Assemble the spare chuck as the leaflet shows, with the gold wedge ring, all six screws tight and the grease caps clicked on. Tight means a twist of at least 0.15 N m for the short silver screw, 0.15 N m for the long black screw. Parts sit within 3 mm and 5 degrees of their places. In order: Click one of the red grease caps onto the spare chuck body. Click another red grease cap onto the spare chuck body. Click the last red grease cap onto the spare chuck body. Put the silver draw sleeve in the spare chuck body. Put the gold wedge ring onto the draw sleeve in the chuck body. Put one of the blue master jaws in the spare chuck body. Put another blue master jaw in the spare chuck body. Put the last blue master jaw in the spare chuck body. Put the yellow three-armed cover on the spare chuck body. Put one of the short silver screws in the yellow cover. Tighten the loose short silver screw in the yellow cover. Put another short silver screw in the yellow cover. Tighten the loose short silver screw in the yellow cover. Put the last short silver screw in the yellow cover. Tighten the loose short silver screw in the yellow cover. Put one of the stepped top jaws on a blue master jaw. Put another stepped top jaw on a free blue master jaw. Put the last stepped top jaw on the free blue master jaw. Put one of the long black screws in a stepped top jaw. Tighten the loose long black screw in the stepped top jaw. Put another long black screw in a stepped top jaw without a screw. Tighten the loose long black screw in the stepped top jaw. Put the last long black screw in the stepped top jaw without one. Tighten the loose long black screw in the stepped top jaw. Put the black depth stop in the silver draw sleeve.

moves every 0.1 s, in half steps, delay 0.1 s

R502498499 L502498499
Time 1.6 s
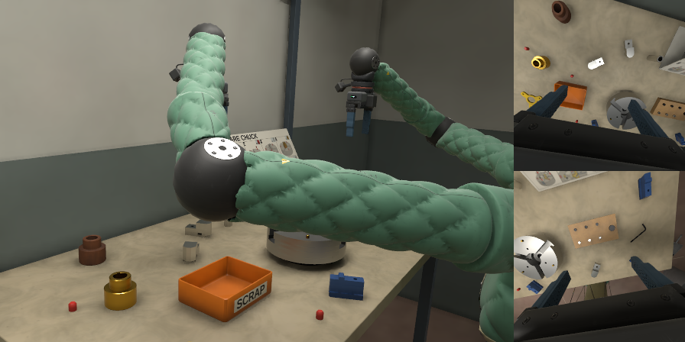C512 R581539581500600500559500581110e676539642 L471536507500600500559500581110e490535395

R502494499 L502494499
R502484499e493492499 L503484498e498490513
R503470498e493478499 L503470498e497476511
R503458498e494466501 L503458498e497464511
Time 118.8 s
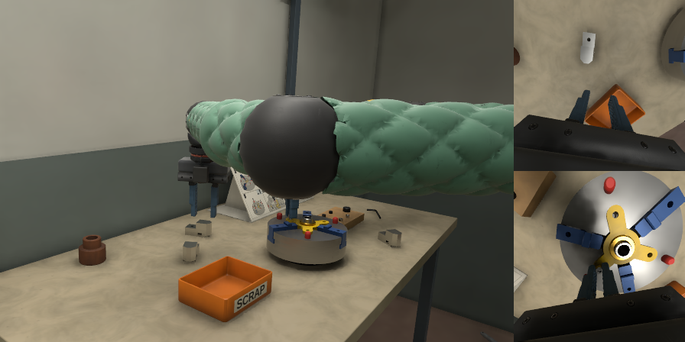C512 R528590526500600500527500404012e634524596 L474579486500600500599500489035e515517365

R502500499500608500500
R502500499500610500500
R502500499500610500500 L503496501
R502500499500612500500
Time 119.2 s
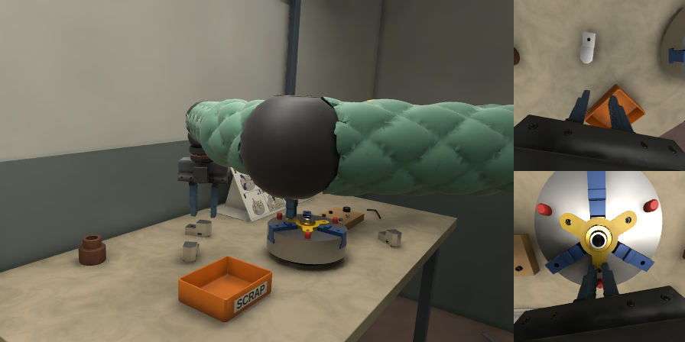C512 R528590526500600500448500415012e634526596 L474579486500600500599500489035e515517365

R502500499500608500500e491508492
R502500499500608500500
R502500499500608500500
R503500501500610500500
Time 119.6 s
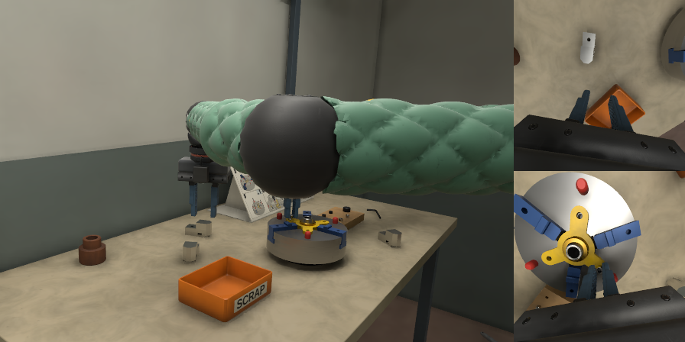C512 R528591526500600500402500479012e634527596 L474579486500600500599500489035e515517365

R503500501500610500500
R503500501500608500514
R503500501500576500508
R503500501500532500500
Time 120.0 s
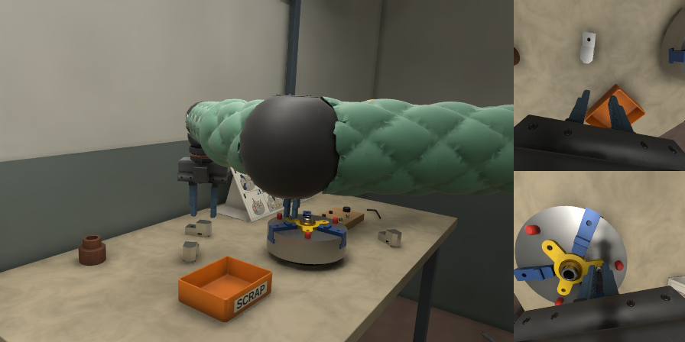C512 R528591526499600500416499554012e634529596 L474579486500600500599500489035e515517365

R503498501500508500500
R503496501500500500500
R504494500500466500500
R504492500500422500500
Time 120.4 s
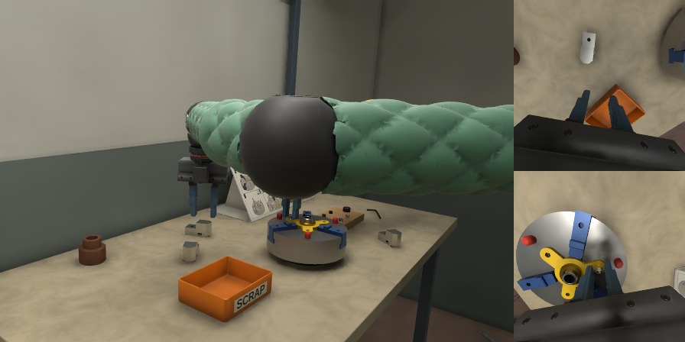C512 R528591526500600500418499558020e634529596 L474579486500600500599500489035e515517365

R503490501500400500500
R503494501500394500500
R503496501500392500500
R503496501500392500500
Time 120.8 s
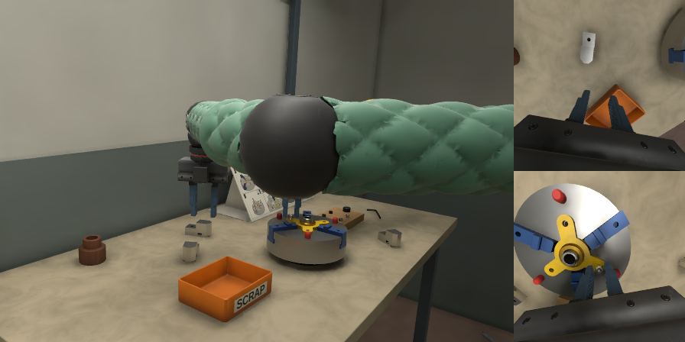C512 R528590526500600500401500487020e634528596 L474579486500600500599500489035e515517365

R503496501500392500500e492494493
R504496500500392500500
R503496498498392501500
R503498498498392501500
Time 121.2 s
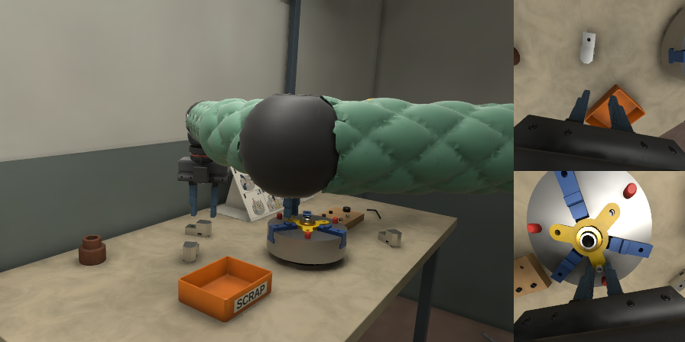C512 R528590526500600500442500419020e634526596 L474579486500600500599500489035e515516365

R503498501500392500500
R503498501500392500500
R503496501500394500500
R503496501500392500500
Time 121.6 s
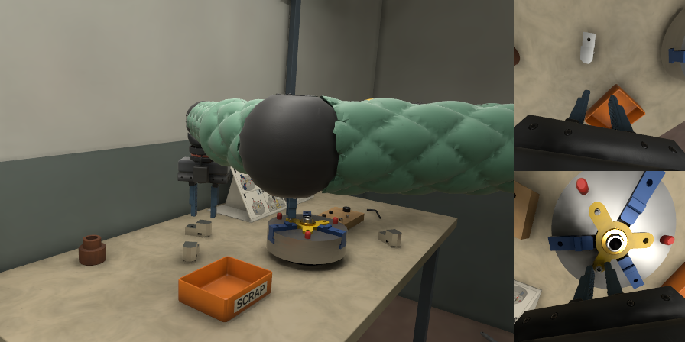C512 R528590526500600500520500402020e633525596 L474579486500600500599500489035e515516365

R503496501498392501500
R503496501498390501500
R503496501500392500500e488498491
R504498500500392500500
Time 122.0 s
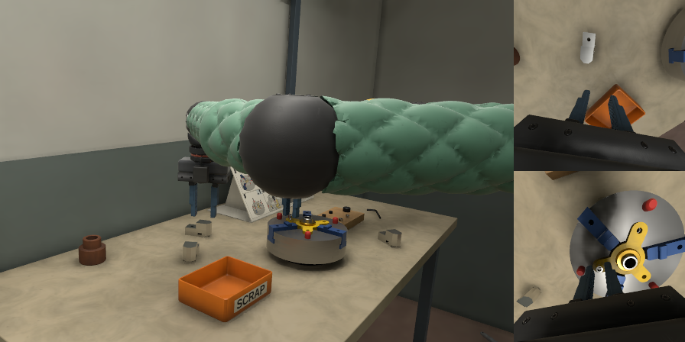C512 R528590526501600500585499447020e633524596 L474579486500600500599500489035e515516365

R503496501500392500500
R503496501500392500500
R503498501498392501500
R504498500498392501500
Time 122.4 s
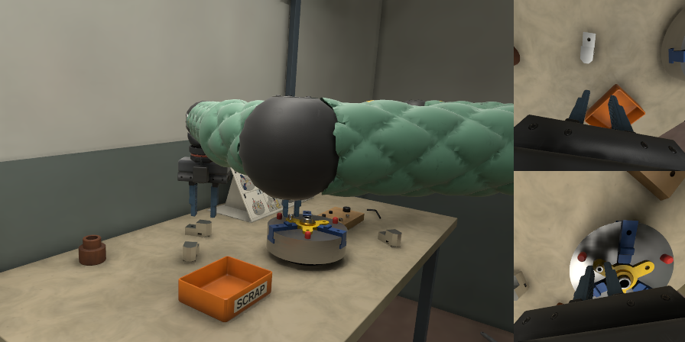C512 R528590526501600500597499525020e633523596 L474579486500600500599500489035e515517365

R504498500500390500500
R502496499500390500500e487500489
R502496499500392500500
R503496501500392500500
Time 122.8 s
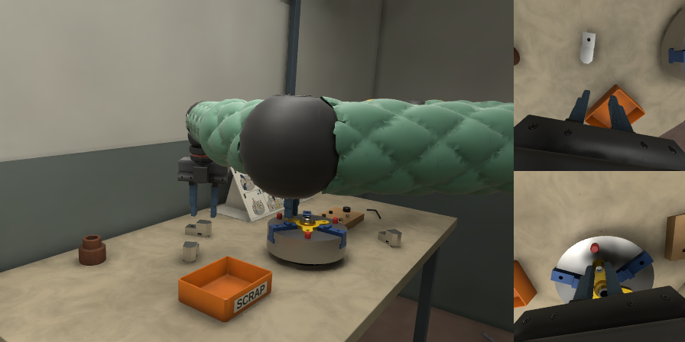C512 R528590526501600500548500588020e633522596 L474579486500600500599500489035e515517365

R504500500500392500500
R503496501500390500500
R503496501500402500480
R503496501500442500500
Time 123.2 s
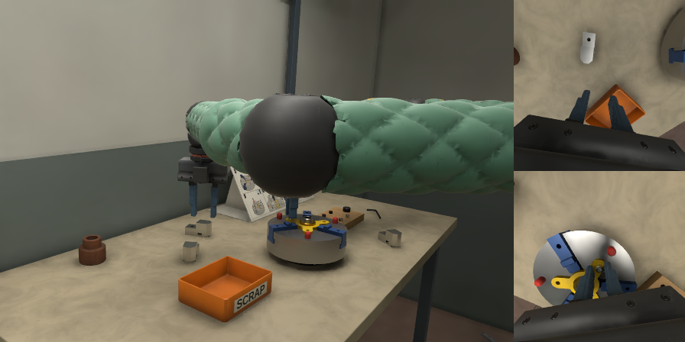C512 R528590526500600501469500595020e633522596 L474579486500600500599500489035e515516365

hold
hold
hold
hold
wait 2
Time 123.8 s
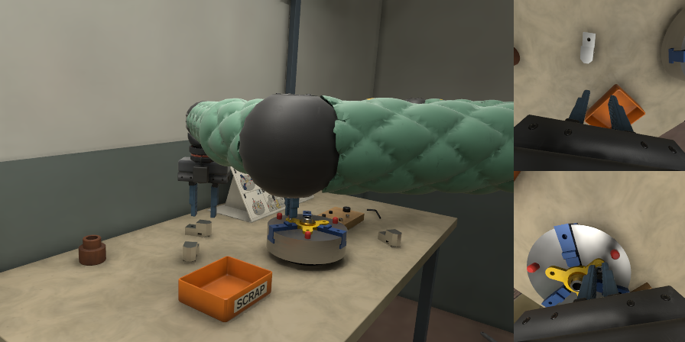C512 R528590526500600501454500589011e633521596 L474579486500600500599500489035e515516365

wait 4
R503496501499544503500
R503496501501590502500e492504493
R503496501500606500500
R503496501500608500500
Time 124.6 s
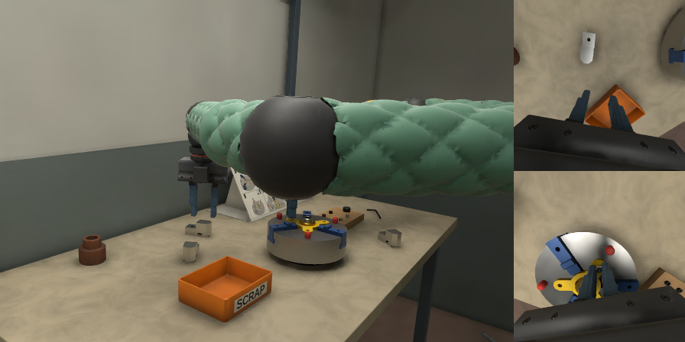C512 R528590526500600501495499600011e633521596 L474579486500600500599500489035e515517365

R503496501500610500500
R504496500500608500500
R504496500500610500500
R504496500500610500500
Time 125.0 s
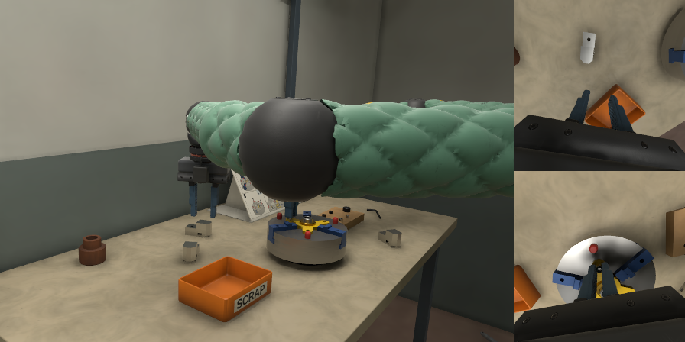C512 R528590526501600500569499572011e633522596 L474579486500600500599500489035e515517365

R504496500500610500500
R504496500500608500500
R504496500500608500500
R504496500500610500500
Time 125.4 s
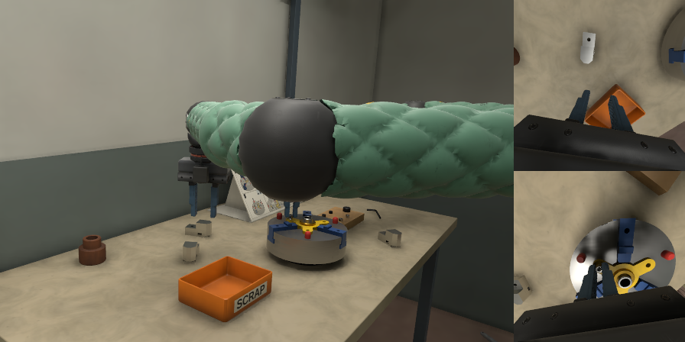C512 R528590526500600500600499498010e633523596 L474579486500600500599500489035e515517365

R504496500500608500500e491506492
R504496500500610500500
R504496500500610500500
R504496500500608500500
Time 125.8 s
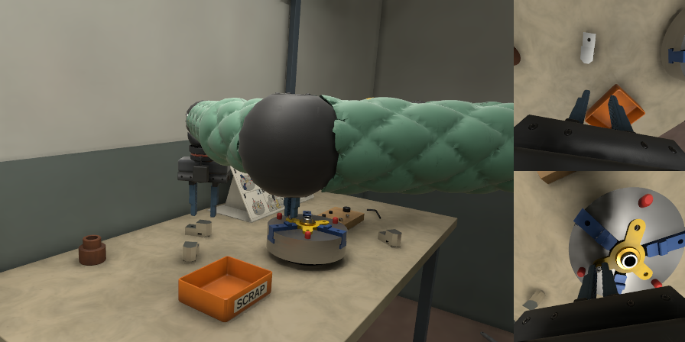C512 R528590526500600499567500426010e634523596 L474579486500600500599500489035e515516365

R504496500500608500500
R504496500500610500500
R504496500500608500500
R504496500500608500500e491510492
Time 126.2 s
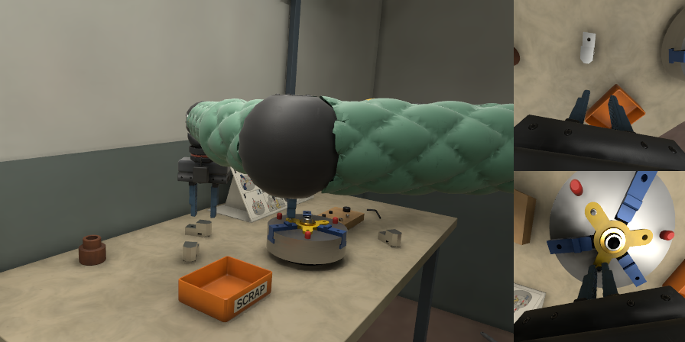C512 R528590526500600500492500400010e634525596 L474579486500600500599500489035e515516365

R503496501500608500500
R503496501500608500500
R503496501500610500500
R503496501500610500500
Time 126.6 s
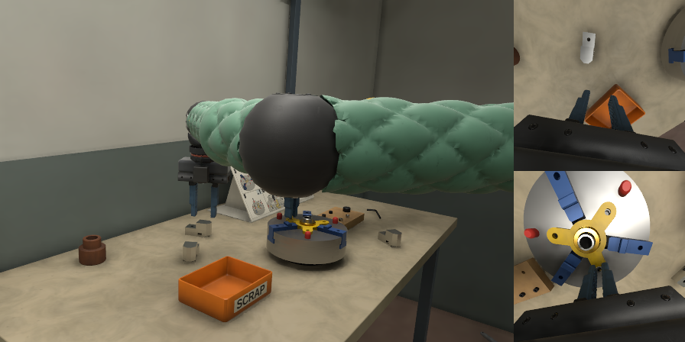C512 R528590526499600500422500438010e634526596 L474579486500600500599500489035e515516365

R503496501500608500500e491512492
R503496501500608500500
R503496501500606500500
R503496501500608500500
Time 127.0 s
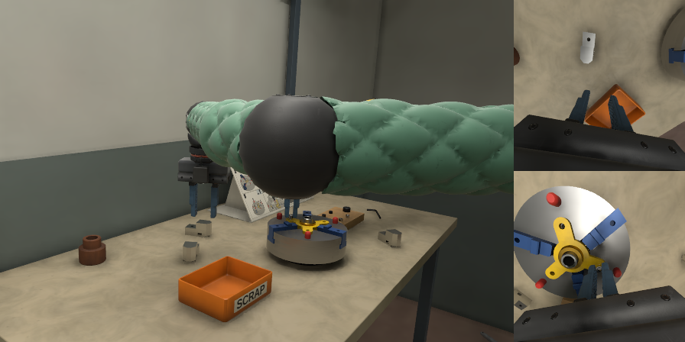C512 R528590526500600500401500514010e634528596 L474579486500600500599500489035e515517365

R504496500500590500514
R504496500500544500510
R504496500500512500500
hold
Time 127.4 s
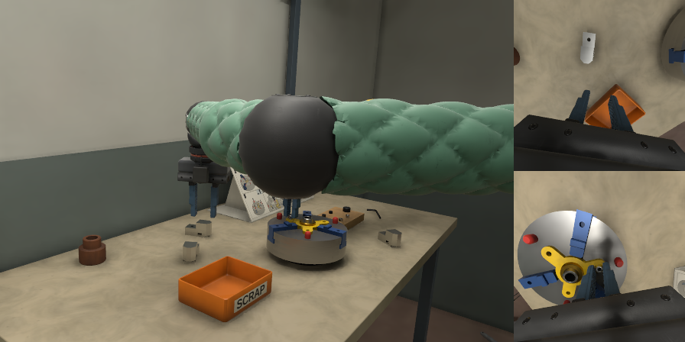C512 R528590526500600500420500560024e634529596 L474579486500600500599500489035e515516365

R503496501500480500500e492498493
R503496501500438500500
R502496499500404500500
R502498499500390500500
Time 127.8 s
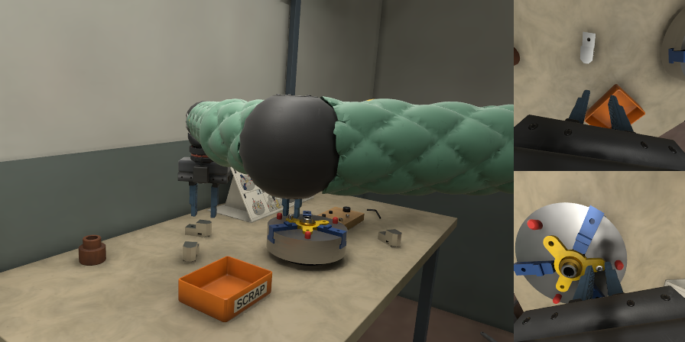C512 R528590526500600500406500534020e634528596 L474579486500600500599500489035e515517365

R503496501500390500500
R503496501498390501500
R503496501498390501500
R503498501500390500500
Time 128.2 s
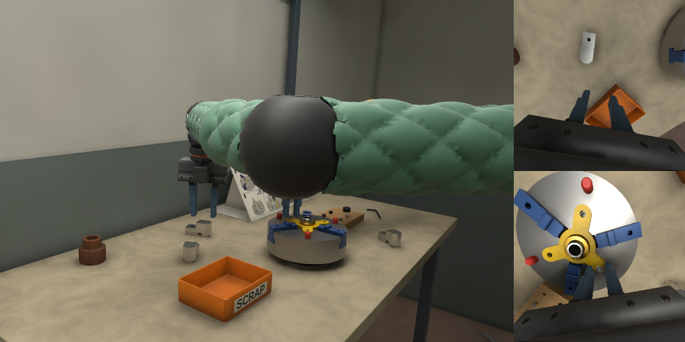C512 R528590526500600500411500454020e634527596 L474579486500600500599500489035e515517365

R504496500500392500500
R503498498500392500500e492494493
R503498501498392501500
R503496501498390501500
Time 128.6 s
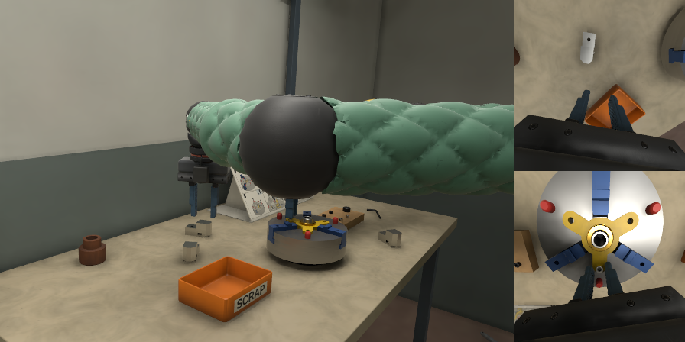C512 R528590526500600500472500404020e634525596 L474579486500600500599500489035e515517365

R503496501500390500500
R503496501501392502500
R503496501500392500500
R504496500500392500500
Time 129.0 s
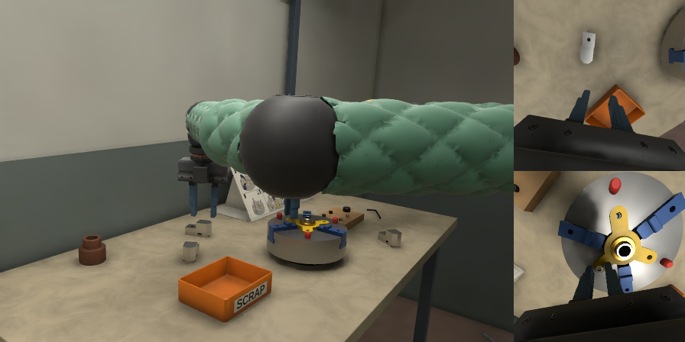C512 R528590526500600500551500414020e633524596 L474579486500600500599500489035e515517365

R503496498498390501500
R503496501498392501500
R503498501500390500500
R503498501500390500500
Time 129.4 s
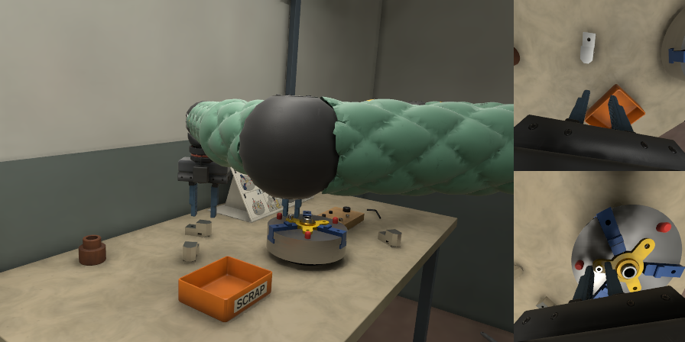C512 R528590526500600500598499478020e634524596 L474579486500600500599500489035e515517365

R503496501500390500500e487500489
R503496501500392500500
R504498500500394500500
R504500500500390500500
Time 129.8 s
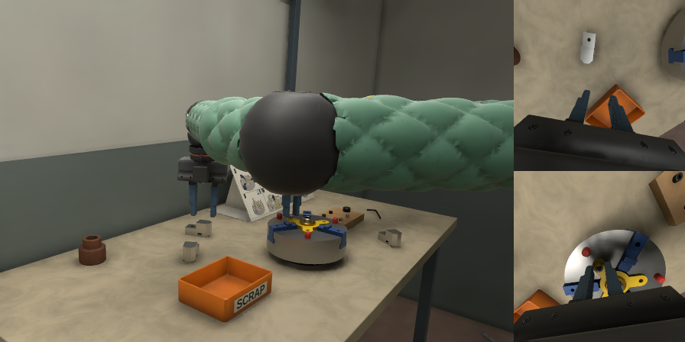C512 R528590526501600500583499556020e633522596 L474579486500600500599500489035e515516365

R503496501500390500500
R503496501500392500500
R502496499498394501500
R502496499498392501500
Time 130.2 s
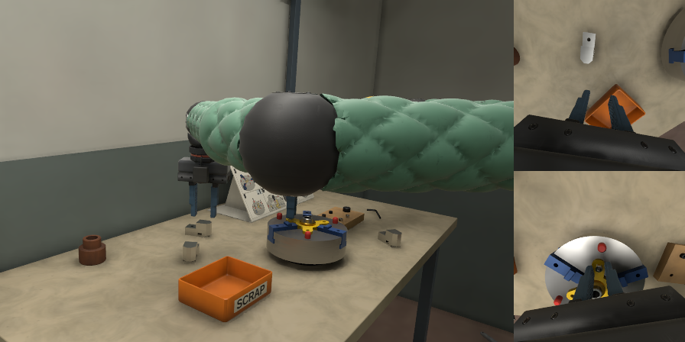C512 R528590526500600501515499599020e633522596 L474579486500600500599500489035e515516365

R503498501500394500480
R503498501500426500500
R503496501500472500500
hold
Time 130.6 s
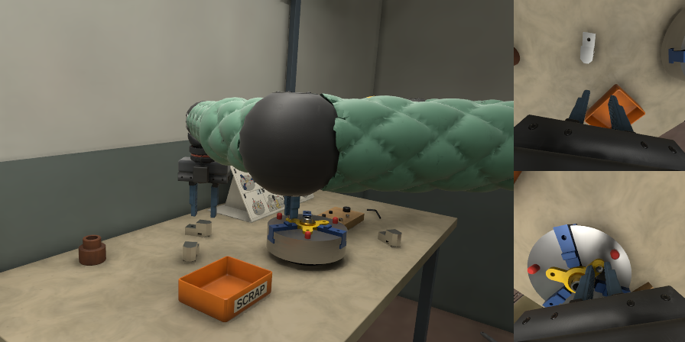C512 R528590526500600500454500589012e633522596 L474579486500600500599500489035e515516365

hold
hold
R503496501500546500500
R503496501500590500500
R503496501500606500500
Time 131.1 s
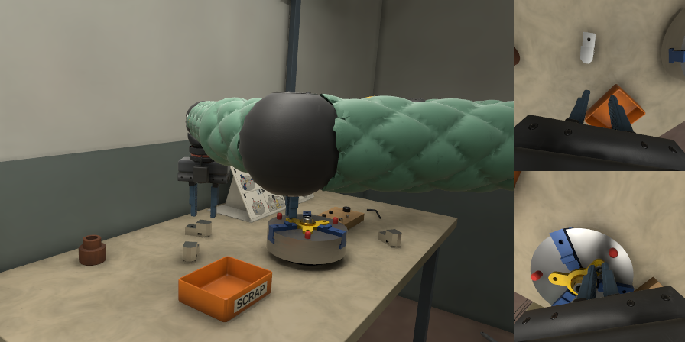C512 R528590526500600500476500597012e633522596 L474579486500600500599500489035e515516365

R503496501500608500500
R504496500500608500500
R504496500500610500500
R504496500502608499500
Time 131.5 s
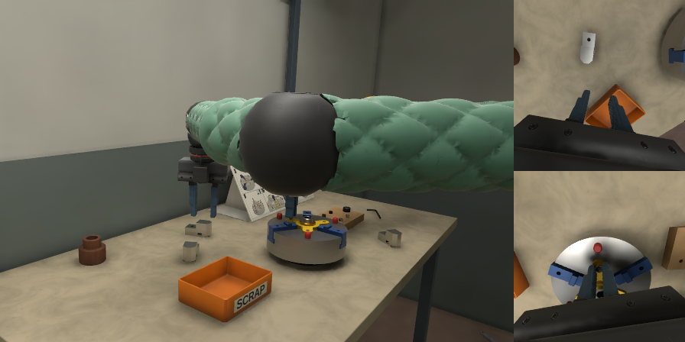C512 R528590526500600500554500584012e633523596 L474579486500600500599500489035e515516365

R504496500502610499500
R504496500500608500500
R504496500500608500500e491510492
R504496500500608500500
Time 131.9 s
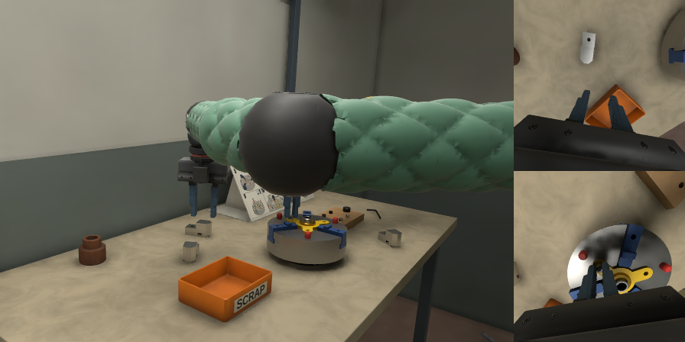C512 R528590526500600500598500518012e634525596 L474579486500600500599500489035e515516365

R504496500500606500500
R504496500500610500500
R504496500500610500500
R504496500500608500500
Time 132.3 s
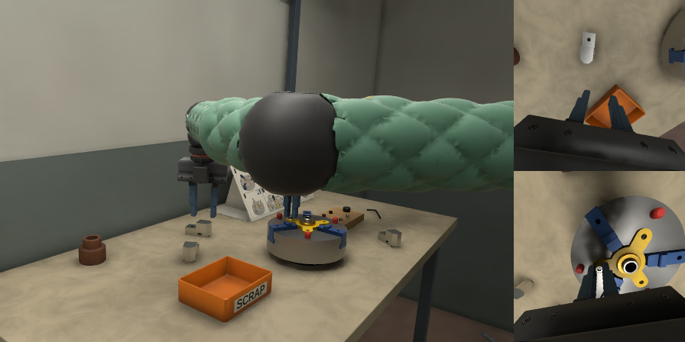C512 R528590526500600500581500441012e634526596 L474579486500600500599500489035e515516365

R504496500500608500500e491510492
R504496500500608500500
R504496500500610500500
R504496500500610500500
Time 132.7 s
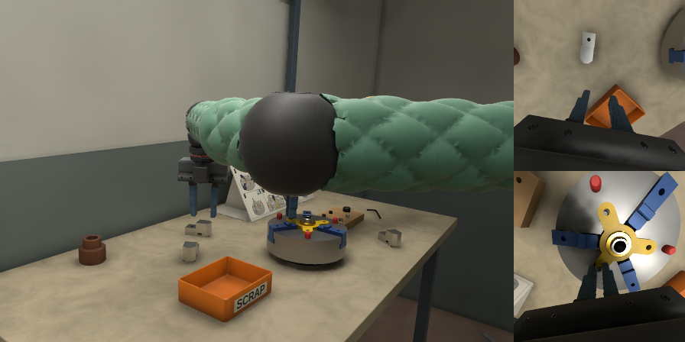C512 R528590526500600500513500401012e634527596 L474579486500600500599500489035e515516365

R504496500500610500500
R504496500500610500500
R504496500500610500500
R504496500500608500500e490516490
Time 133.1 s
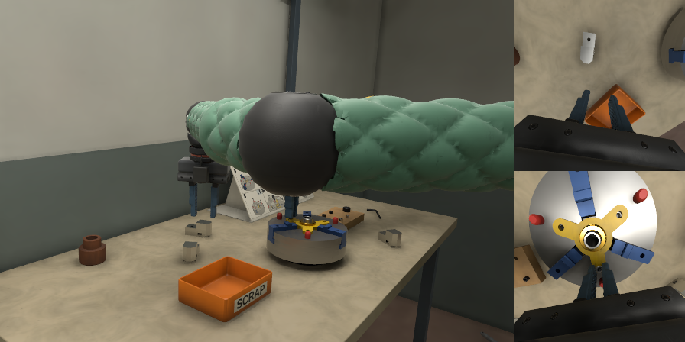C512 R528590526499600500436500423012e634529596 L474579486500600500599500489035e515516365

R504496500498606501500
R504496500498610501500
R504496500500610500500
R504496500500606500500e490512490
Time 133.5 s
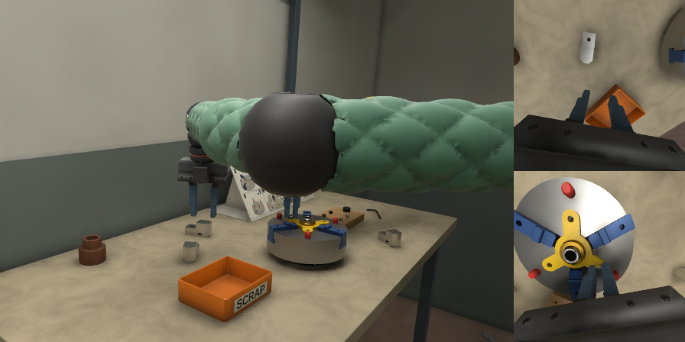C512 R528590526499600500400499494012e634532596 L474579486500600500599500489035e515516365

R504496500500608500500
R504496500500586500515
R504496500500546500508
hold
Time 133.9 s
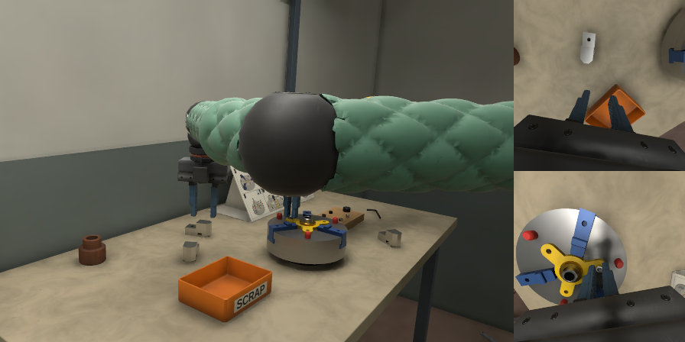C512 R528590526500600501419499559012e634534596 L474579486500600500599500489035e515516365

hold
R503496501500478500500
R500498500500436500500
R500498500498404501500
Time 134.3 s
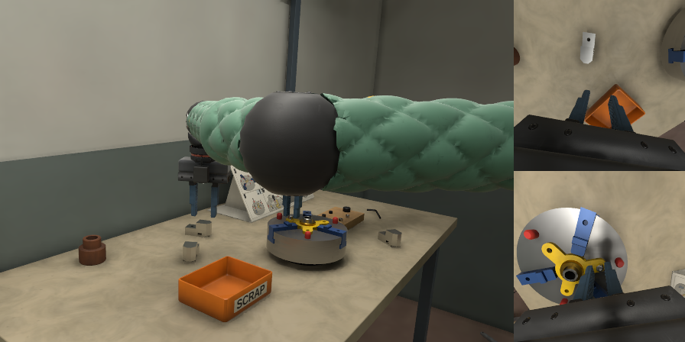C512 R528590526500600501414500551020e634534596 L474579486500600500599500489035e515516365

R503496501498392501500
R504496500500392500500
R504496500500390500500
R503498501500390500500
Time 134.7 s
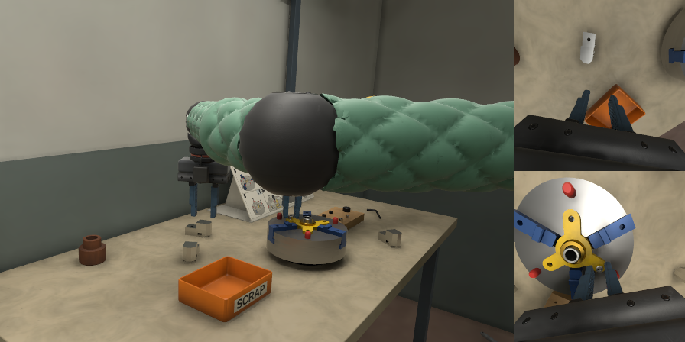C512 R528590526500600500404500473020e634532596 L474579486500600500599500489035e515516365

R503498501500392500500
R502496499500390500500
R502496499501390502500e489488493
R504496500498392501500
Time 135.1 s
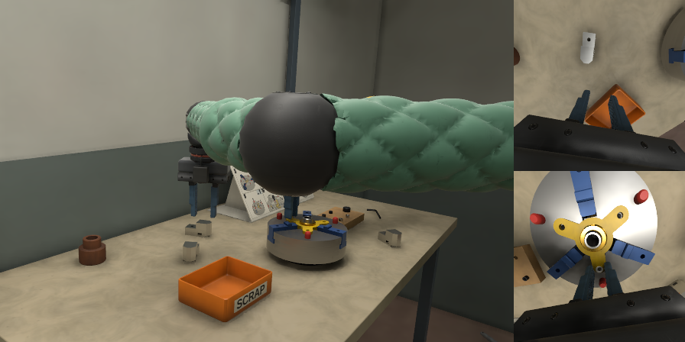C512 R528590526500600500454500411020e634530596 L474579486500600500599500489035e515516365

R505496501500392500500
R503496501500392500500
R502496499500392500500
R503496501498392501500
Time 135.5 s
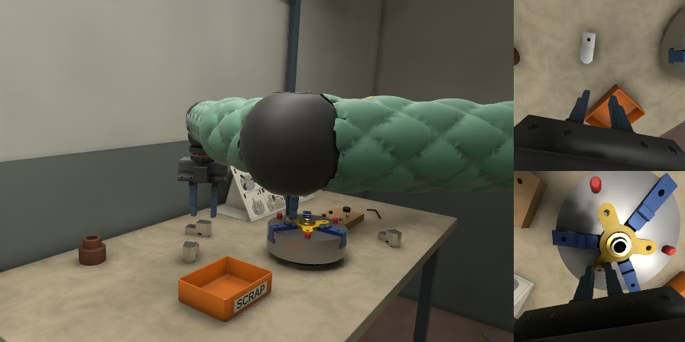C512 R528590526500600500532500405020e634527596 L474579486500600500599500489035e515516365

R503496501498390501500
R503498501500392500500
R504498500500392500500
R504498500500394500500
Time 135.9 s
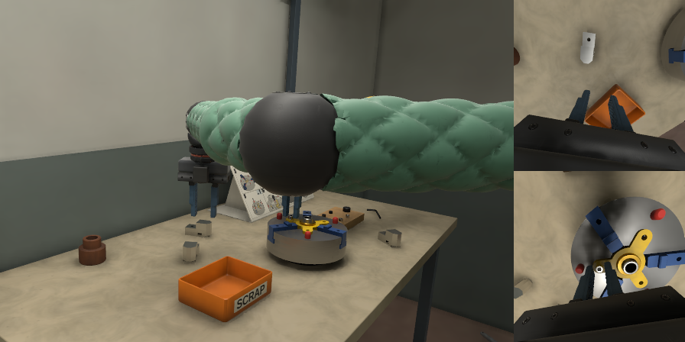C512 R528590526501600500592499460020e634526596 L474579486500600500599500489035e515516365

R503496501500394500500
R503496501500392500500
R503496501500390500500
R503498501500392500500
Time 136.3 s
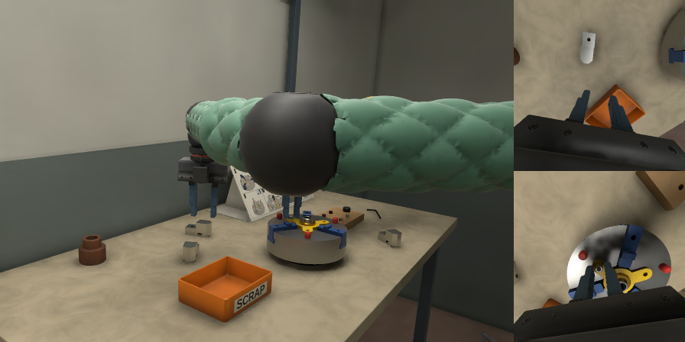C512 R528590526501600500592499539020e633525596 L474579486500600500599500489035e515516365

R502496499500392500500
R503496498500390500500e492496493
R504496500500392500500
R503496501500392500500
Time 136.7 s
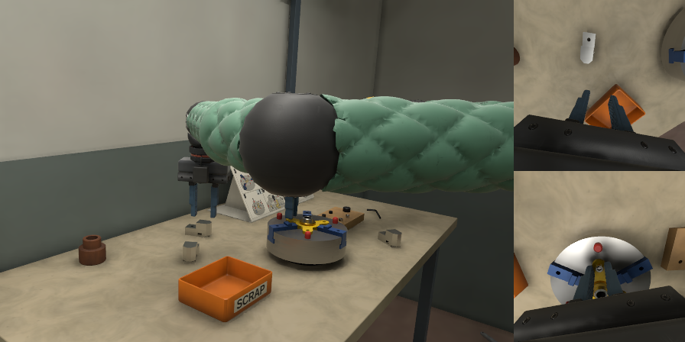C512 R528590526500600501535499594020e633523596 L474579486500600500599500489035e515516365

R503498501500394500500
R503498501500394500480
R503498501500426500500
R503496501500472500500
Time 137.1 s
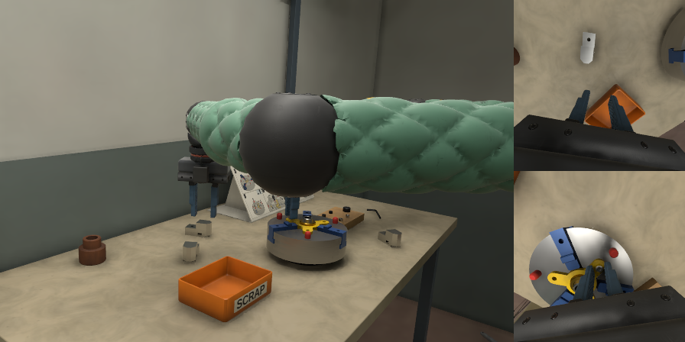C512 R528590526500600501460499591020e633522596 L474579486500600500599500489035e515516365

hold
hold
hold
R503496501500546500500
R503496501500590500500
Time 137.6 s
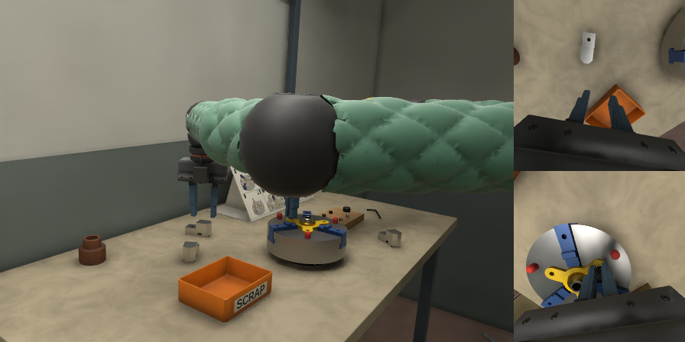C512 R528590526500600501458500591010e633522596 L474579486500600500599500489035e515516365

R503496501500608500500
R503496501500606500500
R503496501500610500500e491508492
R503496501500608500500
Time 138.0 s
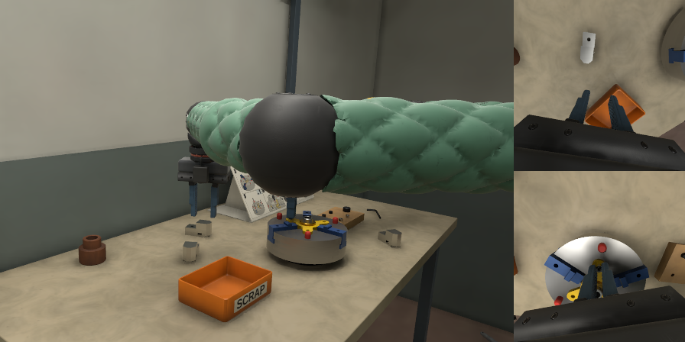C512 R528590526501600500536500593010e633523596 L474579486500600500599500489035e515516365

R503496501500608500500
R503496501500608500500
R503496501500610500500
R503496501500610500500
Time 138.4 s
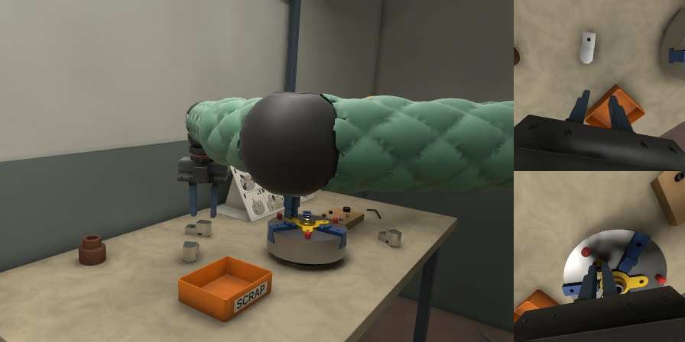C512 R528590526501600500592500538010e633524596 L474579486500600500599500489035e515516365

R503496501500610500500
R503496501502606499500
R504496502502608499500
R505496501500608500500e492506493
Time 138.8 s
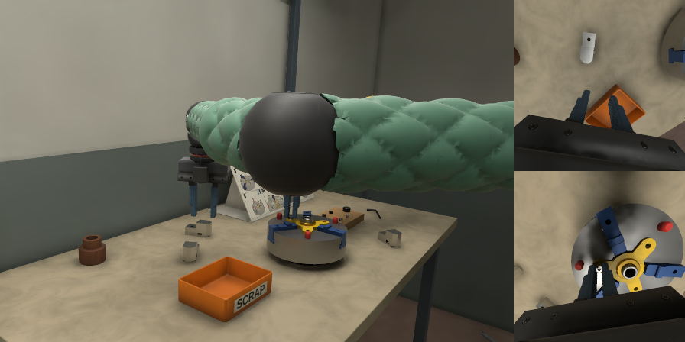C512 R528591526501600500591499459010e634526596 L474579486500600500599500489035e515516365

R505496501500610500500
R505496501500608500500
R504496500502610499500
R504496500502610499500
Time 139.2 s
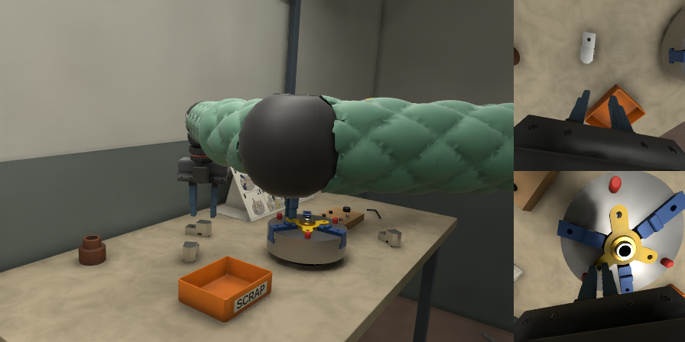C512 R528591526500600499533499406010e634527596 L474579486500600500599500489035e515516365

R504496500500610500500
R504496500500608500500
R504496500500610500500
R504496500500610500500
